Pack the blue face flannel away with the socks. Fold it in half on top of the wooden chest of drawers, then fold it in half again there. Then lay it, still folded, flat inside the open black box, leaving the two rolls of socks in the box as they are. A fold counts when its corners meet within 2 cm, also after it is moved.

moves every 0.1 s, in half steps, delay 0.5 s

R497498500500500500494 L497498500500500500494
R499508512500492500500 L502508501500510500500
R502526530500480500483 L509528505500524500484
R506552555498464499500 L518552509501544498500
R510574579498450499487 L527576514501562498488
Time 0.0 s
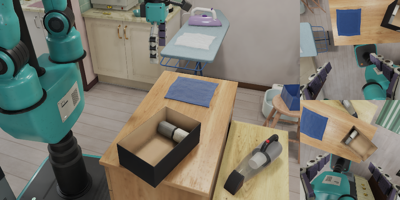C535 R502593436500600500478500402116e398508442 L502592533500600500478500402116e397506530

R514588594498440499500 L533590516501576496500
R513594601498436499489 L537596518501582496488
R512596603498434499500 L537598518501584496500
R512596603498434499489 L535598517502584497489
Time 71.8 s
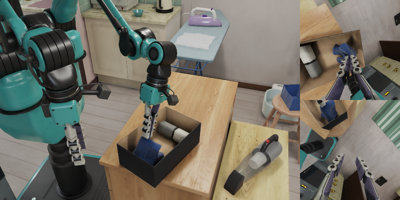C535 R453617359500600501513501401040e391508430 L492647406480596478438471428003e443533484

L507388510509500492500
L506388512509500492500
L507388520510498490500
L509392535510496490500
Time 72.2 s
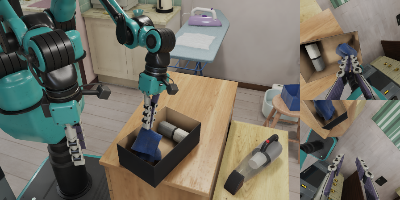C535 R453617359500600501513501401040e391508430 L493635407484597481437475427003e439528488

L516410561509492492500
L523432588508488493500
L530460612506484495500
L530480624506482495500
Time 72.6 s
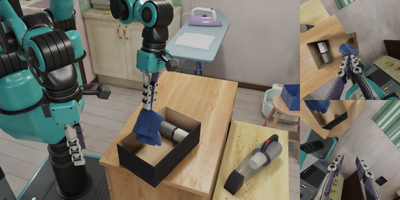C535 R453617359500600501513501401040e391508430 L494617408488598487436482426002e433523492

L531492630505480496500
L530496632505480496500
L531496633505480496500
L531498633507480498500
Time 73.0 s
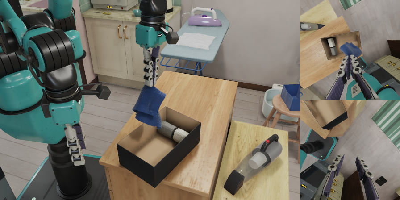C535 R453617359500600501513501401040e391508430 L496602416494599492438490422002e429518498

L531498633507480498500
L526498614507484498500
L515496572504490498500
hold
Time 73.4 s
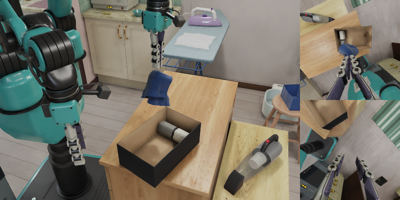C535 R453617359500600501513501401040e391508430 L502600437497600494447493416001e424513508

hold
L500498503
hold
L498496503
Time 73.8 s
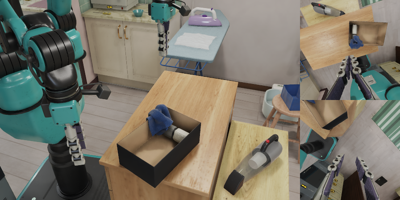C535 R453617359501600501513501401040e391508430 L507600458499600497456496410001e421510516

L496498502500500500507
L496510492501500498500
L497530475508498496513
L497556455513496493500
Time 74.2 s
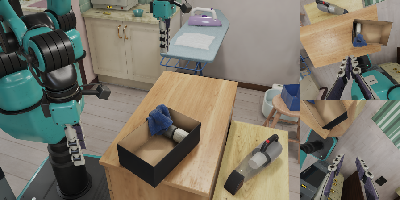C535 R453617359501600501513501401040e391508430 L508600462499600498458497409001e420510517

L498576438519496492509
L495590428523496490500
L496596424523496490509
L494598422524494488500
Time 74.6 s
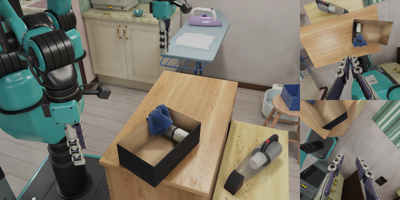C535 R453617359501600501513501401040e391508430 L508600462499600498458498409006e421510517

L494598422523494490509
L494598422521494489500
L495600425521496489503
L497596442517496491500
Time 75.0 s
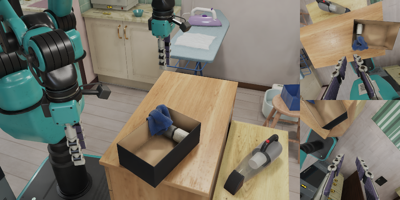C535 R453617359500600501513501401040e391508430 L508612453503600508460508409024e427513509

L501592463515496494500
L504580488508498496500
L506568505
L505558516
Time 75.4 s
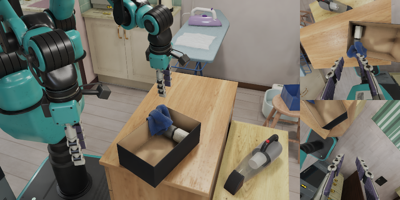C535 R453617359500600501513501401040e391508430 L507627441508598520463522410042e435523493

L505552519
L507548520
L507546518
L505532514
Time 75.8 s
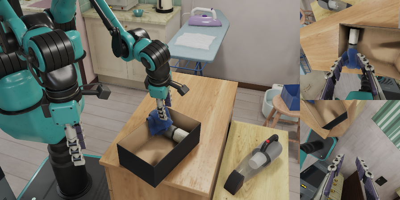C535 R453617359501600501513501401040e391508430 L508645431513594531467534412046e441534481

L501516508
hold
L498498503
hold
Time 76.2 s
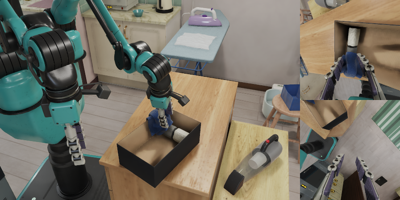C535 R453617359501600501513501401040e391508430 L509655434513594531467534412046e444539478

hold
L499496502500500500490
L499496502500500500490
L499496502500500500490
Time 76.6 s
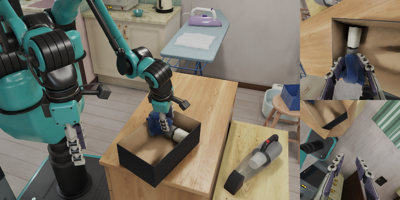C535 R453617359501600501513501401040e391508430 L509659435513594531467534412046e446541478

L499496502500500500489
hold
hold
hold
hold
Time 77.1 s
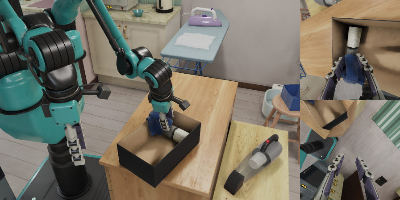C535 R453617359500600501513501401040e391508430 L509659435513594531467534412036e446541478

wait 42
L499498502500500500490
L499498502500500500490
L499498502500500500490
L498498503500500500490
hold
hold
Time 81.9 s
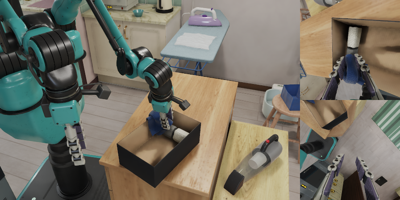C535 R453617359500600501513501401040e391508430 L509659435513594531467534412031e446541478

L499496502500500500492
L499498502500500500492
L499500502500500500495
hold
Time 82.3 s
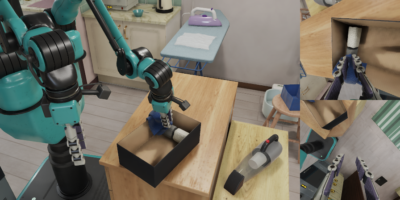C535 R453617359500600501513501401040e391508430 L509660435513594532467534412015e446541477

hold
hold
L495474506494498501500
L490450510492498501500
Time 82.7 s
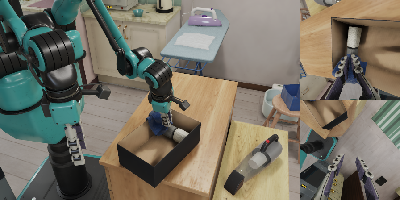C535 R453617359500600501513501401040e391508430 L509660435513594532467534412007e446541477

L485426513488498503500
L482414514485498503500
L482406517484496505500
L482404517484496505500
L481402518484496505500
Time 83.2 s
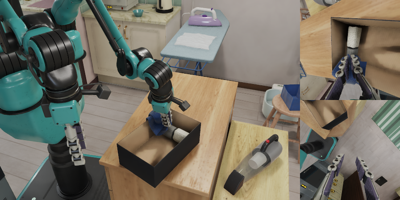C535 R453617359500600501513501401040e391508430 L509659435513594531467534412006e446541478

L480398520485496506500
L483394522485496506500
L484392523485496506500
L485390526484496505500
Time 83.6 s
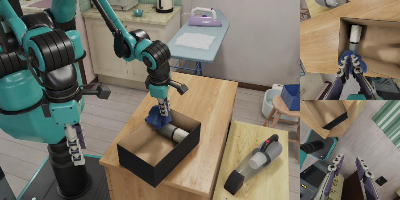C535 R453617359500600501513501401040e391508430 L507647437511596524468526409006e440530485

L485386526484498505500
L487384530484498505500
L488386536485496506500
L496400555486496505500
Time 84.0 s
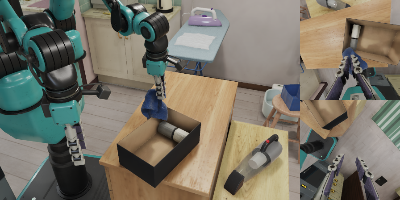C535 R453617359500600501513501401040e391508430 L504630440507599516469517407006e433521496

L503420578489494504500
L515452602492494504500
L521480617496494502500
L525500625499494502500
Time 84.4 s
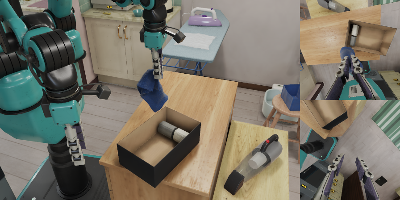C535 R453617359500600501513501401040e391508430 L502612444503600507470508405006e425513506

L526510626500494500500
L526514626500494500500
L528520625501494498500
L526532616
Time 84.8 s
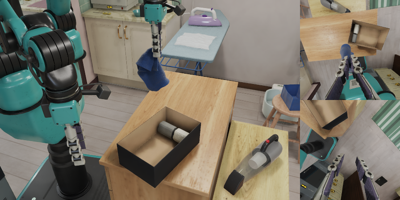C535 R453617359501600501513501401040e391508430 L502598455501600500473501404006e418509516

L524544607503496500500
L519558590
L516566578
L511566561
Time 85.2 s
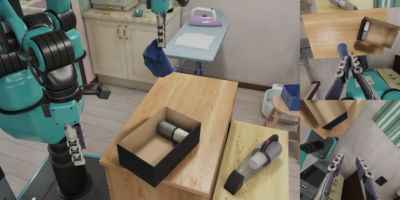C535 R453617359501600501513501401040e391508430 L507599475500600499476499403006e415508522

L508556549
L502536530
L501516516
hold
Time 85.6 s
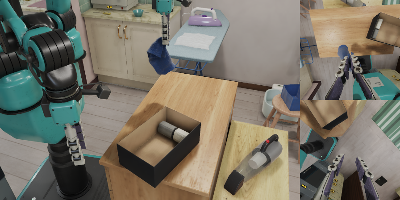C535 R453617359501600501513501401040e391508430 L511606493500600500478500402006e416508524

hold
hold
hold
hold
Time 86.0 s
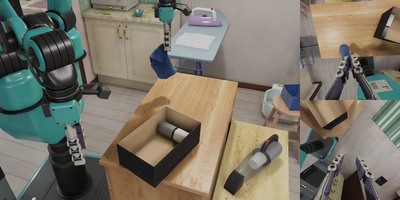C535 R453617359501600501513501401040e391508430 L513615501500600500478500402006e420509525

hold
hold
hold
hold
